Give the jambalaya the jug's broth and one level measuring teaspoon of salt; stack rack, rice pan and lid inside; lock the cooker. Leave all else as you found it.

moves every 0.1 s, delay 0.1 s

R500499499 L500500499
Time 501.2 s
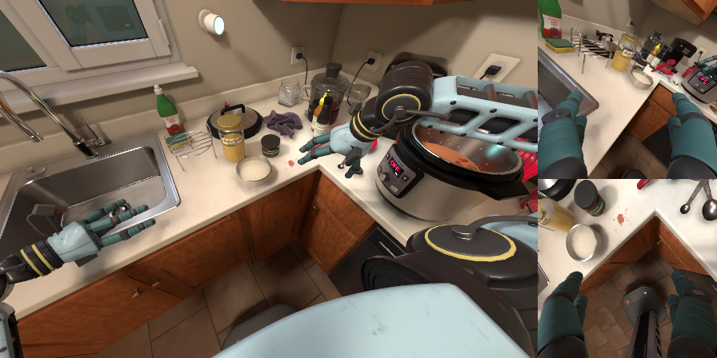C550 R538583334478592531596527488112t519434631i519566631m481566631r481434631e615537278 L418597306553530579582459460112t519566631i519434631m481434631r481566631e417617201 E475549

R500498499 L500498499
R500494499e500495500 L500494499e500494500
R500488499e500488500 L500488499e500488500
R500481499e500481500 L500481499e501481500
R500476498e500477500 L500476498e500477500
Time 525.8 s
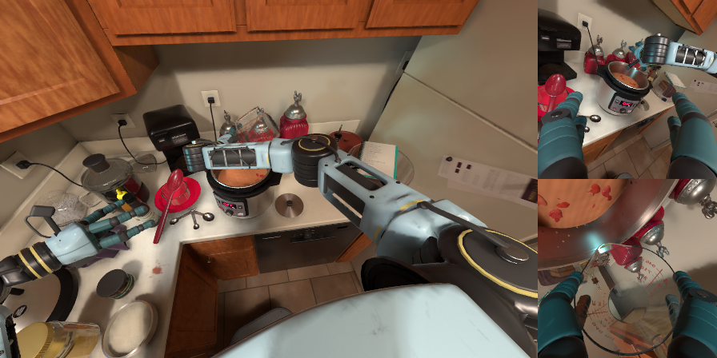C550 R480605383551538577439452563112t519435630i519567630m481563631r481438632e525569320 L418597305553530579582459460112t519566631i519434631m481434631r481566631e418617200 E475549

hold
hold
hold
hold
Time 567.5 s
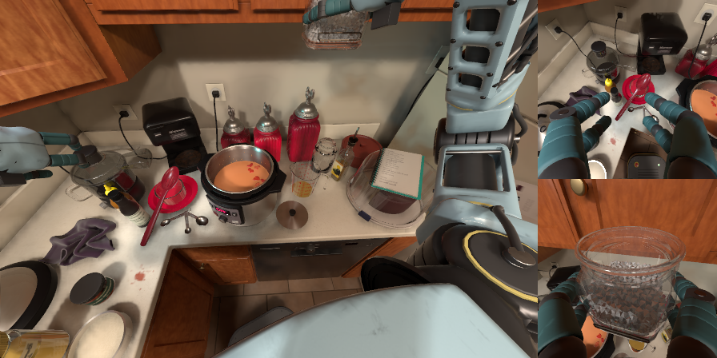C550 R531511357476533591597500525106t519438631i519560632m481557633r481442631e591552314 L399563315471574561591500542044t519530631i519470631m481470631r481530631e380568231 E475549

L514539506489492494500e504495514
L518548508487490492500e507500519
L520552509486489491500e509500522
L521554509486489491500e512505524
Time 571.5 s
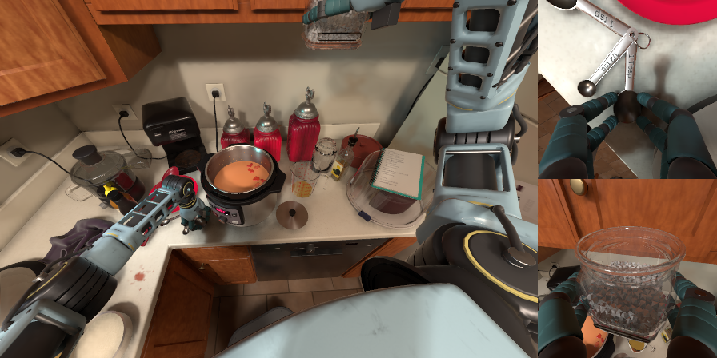C550 R531511356476533591597500525106t518438631i519560632m481557633r481442631e590552314 L431665335500600500549500587019t519518631i519482631m481481631r481519631e417590261 E475549

Lt500498498i500505497m500506497r500494497
Lt500494497i500510496m500511496r500489496
Lt500492498i500511497m500512497
Lt500492498i500511497m500513496r500487496
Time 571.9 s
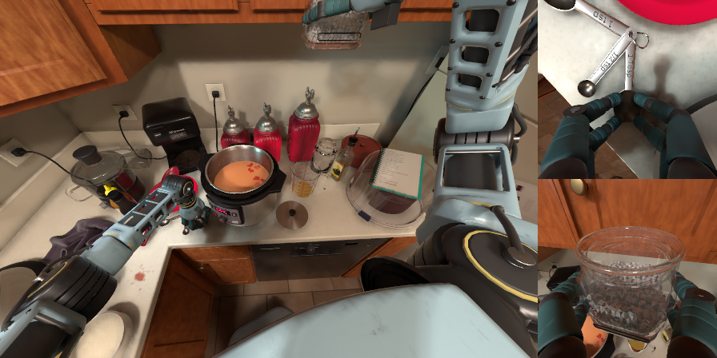C550 R531511357476533591597500525106t518438631i519560632m481557633r481442631e590552314 L431664335500600500549500587013t519515630i519486630m481484630r481516630e417590262 E475549

Lt500491498i500513496m500514495r500486495
Lt500490497i500514495m500515494r500484494
Lt500489496i500515494m500517493r500483493
Li500516493m500518493r500482493
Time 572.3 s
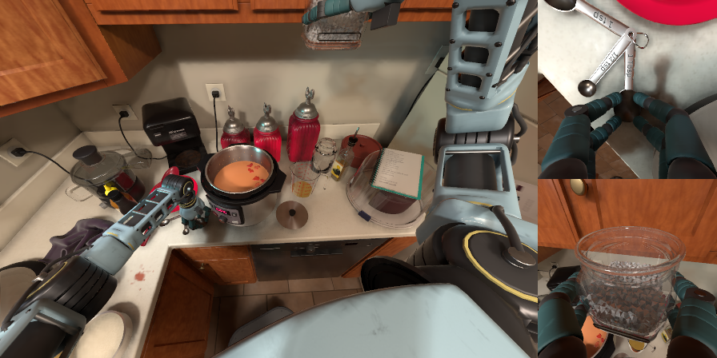C550 R531511357476533591597500525106t518438631i519560632m481557633r481442631e590552314 L431664335500600500549500587013t519515631i519486631m481484631r481516631e417590262 E475549

Lt500488495i500518492m500519492r500481492
Lt500487494i500519491m500521491r500479491
hold
Lt500485494i500521490m500523490r500477490
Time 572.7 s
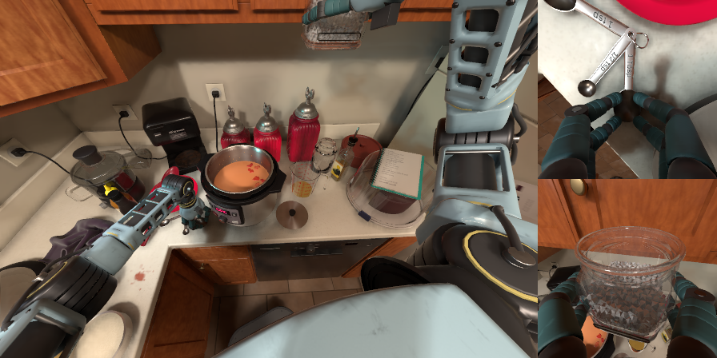C550 R531511357476533591597500525106t518438631i519560632m481557633r481442631e590552314 L431664335500600500549500587013t519515631i519486630m481484631r481516631e417590262 E475549

Li500522490m500524489r500476489
R496498497501499499500 L499499497t500484493i500524488m500525488r500475488
R492501496501498499500 L500497496t500483493m500526487r500474487
R483506496501495497500 L500496492501498500500
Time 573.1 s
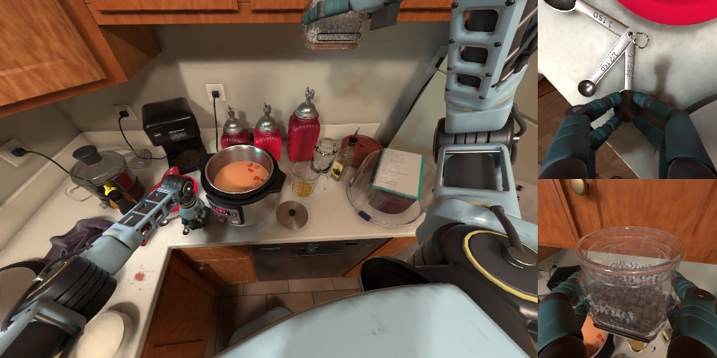C550 R530511357475533591596499526106t518438631i519560632m481557633r481442631e590552314 L431664335500600500549500587013t519515631i519486631m481484631r481516631e416590261 E475549

R474511495502492495500 L501495485501496500500t500488495i500517492m500519492r500481492
R466516493503490493500 L501494479500494500500
R461518492503488492500 L501491476500493500500t500487495i500519492m500520491r500480491
R459520493503488492500 L499484478500494500500t500486494i500521490m500523490r500478490e484505485
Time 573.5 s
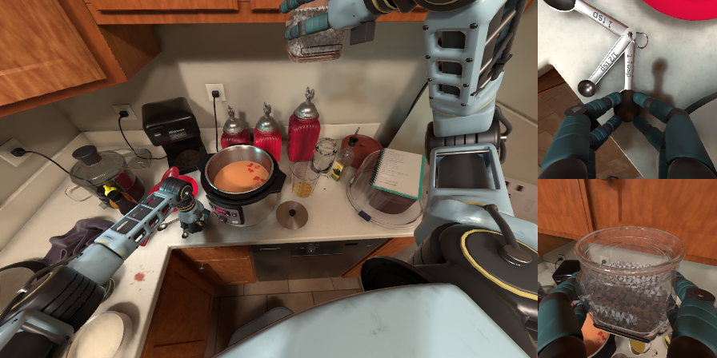C550 R519517356468533589593491537106t518438631i519560632m481557633r481442631e587555316 L432662330500600501543499590013t519515630i519486631m481484631r481516631e410592256 E475549

R459521493503487492500 L496474481t500484493i500523488m500525488r500475488
R460521493504487492500m500451496r500552497 L492468482500502499500i500525488m500526487r500474487
R460521493504487492500t500527505i500451497m500453496r500548497 L489467478500508499500
R460521492505487492500t500529505i500449496m500452495r500550496 L486471472501513499500
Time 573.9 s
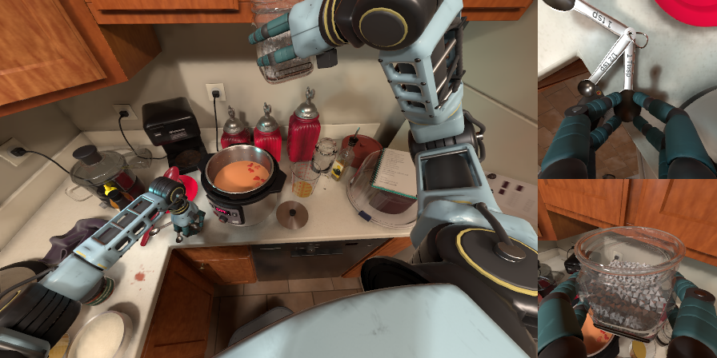C550 R505526355458534584585481550105t518438631i519560632m481557633r481442631e583558319 L430653323500600502544498590013t519515630i519486631m481484631r481516631e403591250 E475549

R459521492505486492500e489510505 L484475469501517498500
R459521491505486492500 L482478467501520498500
R460522491505486493500 L481480468501521497500
R461522492506487493500 L481482469501522497500
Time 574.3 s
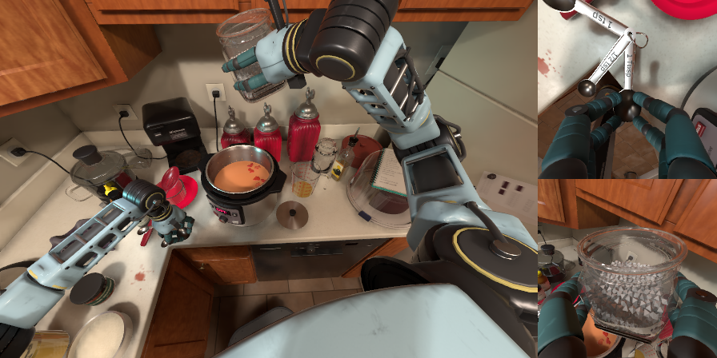C550 R492533353449534579574471560104t518441632i519561631m481559632r481444631e580561320 L425646314502600504560496580013t519515630i519486631m481484631r481516631e395589242 E475549

R462523492506487493500 L480483470501522497500
R462523492506487493500 L479483471501523497500
R463524491507487494500 L478483471500523497500
R463525490507487494500 L477483472500523497500
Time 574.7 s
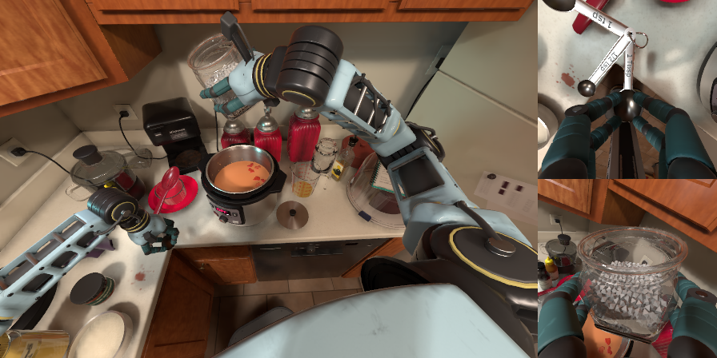C550 R476544351439534572559460570105t518441632i519561631m481559632r481444631e573566322 L417639303507600504581492558013t519515630i519486631m481484631r481516631e385583229 E475549

R464527489507487494500e488511502 L477484473500523497500
R465527489508487494500e487511501 L476484475500523497500
R466528489508488495500e486513500 L476484476500523497500
R467529489508488495500e487512500 L476484477500523497500
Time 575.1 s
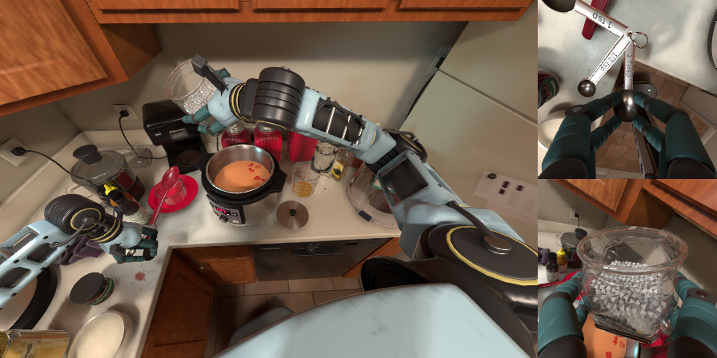C550 R463554348431534564545450574105t518441632i519561631m481559632r481444631e568570323 L409634295511599502593489534013t519515630i519486631m481484631r481516631e381578220 E475549

R468530488508489495500 L476485477500523496500
R469531487508489495500 L476486477499524496500
R470532487509489495500 L476486478499524497500
R471533486509489496500 L477486478499523497500
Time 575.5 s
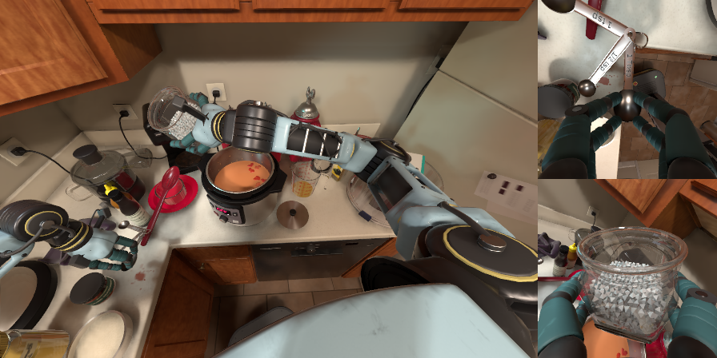C550 R451566345425533558531440574105t518441632i519561631m481559632r481444631e563575323 L400629287516599498599484505013t519515630i519486631m481484631r481516631e378573212 E475549

R472534486509490496500 L478486479499523497500
R474535485509490496500e486514496 L479486479499523497500
R475536485509491497500e486514495 L479487480498524497500
R476537484509491497500e486513495 L480488480498524497500
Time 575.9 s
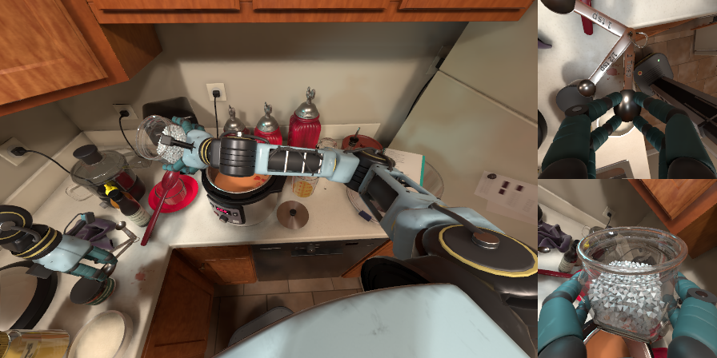C550 R440579340420531552519432570105t518441632i519561631m481558632r481444631e558581321 L392624280518598492595480477013t519515630i519486631m481484631r481516631e377569208 E475549

R477538484508492497500 L481488481498524497500
R478539483508492497500 L483488481498524498500
R479539483509493497500 L484488481497524498500
R481540482509493498500 L486489481497525498500
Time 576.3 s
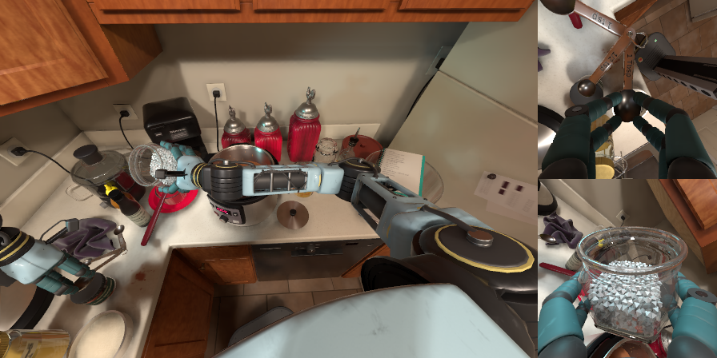C550 R431594335417530547509425565104t518441632i519561631m481558632r481444631e552587319 L385621274518597484584476451013t519515630i519486631m481484631r481516631e377566205 E475549

R482540482509494498500e484518488 L487490481497525498500
R483541482508494498500e484518488 L489490481497525498500
R483540482508494498500e483518486 L490490481496524499500
R483541482508494498500e482519484 L492490483496525499500
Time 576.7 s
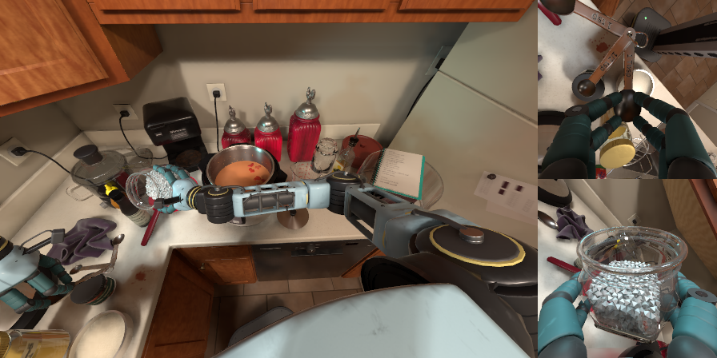C550 R423610329414528543502419558104t518441632i519561631m481558632r481444631e547594314 L380617267514596475565472429013t519515630i519486631m481484631r481516631e377564204 E475549

R483540482509495498500e481518483 L493490484496525499500
R483541481509495498500e481518481 L495491487496525499500
R483540482509495499500e480518479 L497490490496525500500
R483540482508494499500e480518477 L500496502497520500500
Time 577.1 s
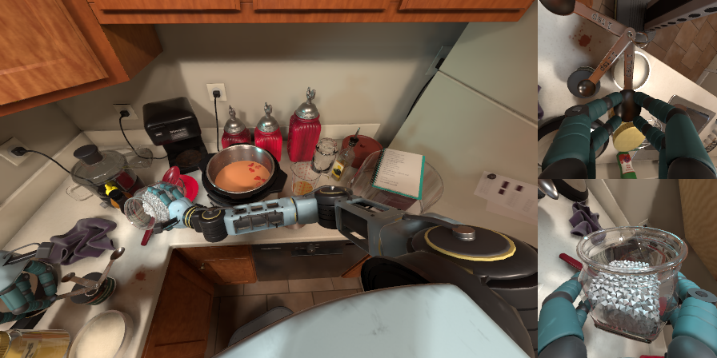C550 R416625323412526540497413549104t518441632i519561631m481558632r481444631e541601308 L377614263506594468540468414013t519515630i519486631m481484631r481516631e377564203 E475549

R484539483508495499500e480517476 L503505519498512500500
R487532484507496499500e482514478 L505511527t499486495i500521490m500523490r500478490
R492522486505497499500 L505511523t499488495i500519491m500520491r500480491e501507526
R497511489503498500500 L504507513t499486495i500521490m500523490r500478490e501502515
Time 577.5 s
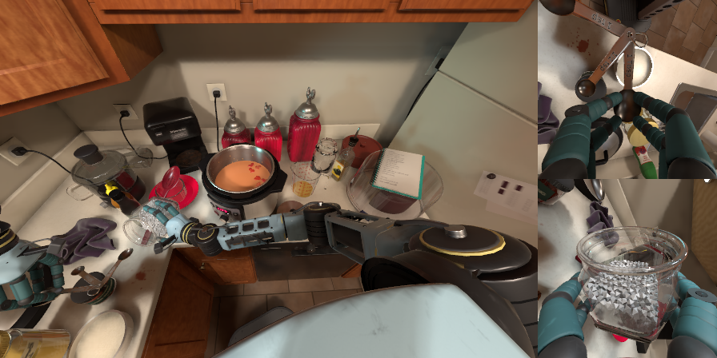C550 R411638318411525537493410542104t518441632i519561631m481558632r481443631e535606300 L377617270503594465530466411013t519515630i519486631m481484631r481516631e378567212 E475549

L503502505t499484493i500524488m500525488r500475488e500499507
R502498496 Lt499486494i500521490m500523489r500478490
Lt499489496i500518492m500519492r500481492
hold
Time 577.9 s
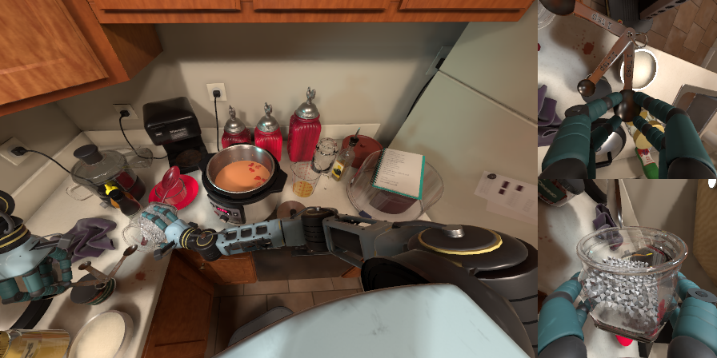C550 R410639317410525537492409541104t518441632i519561631m481558632r481443631e534607299 L377618271503594465530466411013t519515631i519486631m481484631r481516631e377566214 E475549

hold
hold
hold
R504496499 L504498499
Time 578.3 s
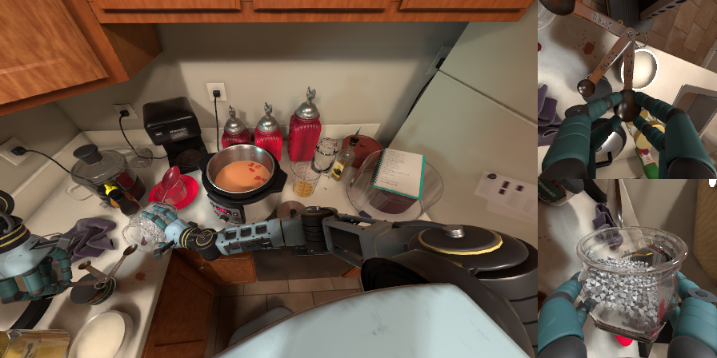C550 R410639317410525537492409541104t518441632i519561631m481558632r481443631e534606299 L377618271503594465530466411013t519515631i519486631m481484631r481516631e377566213 E475549

L505498499
R504496500
hold
hold
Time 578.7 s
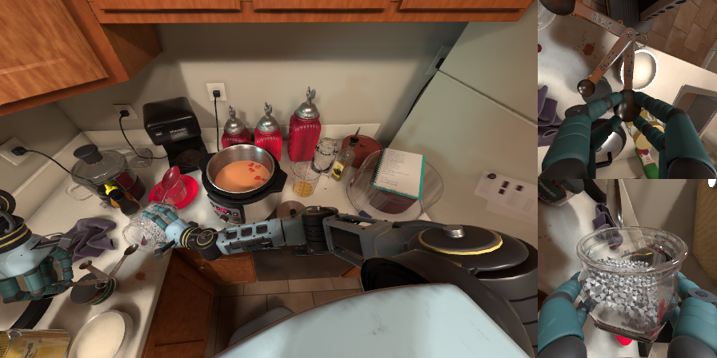C550 R410639317410525537492409541104t518441632i519561631m481558632r481443631e534606299 L378618272503594465530466411013t519515631i519486631m481484631r481516631e377567214 E475549

hold
hold
hold
hold
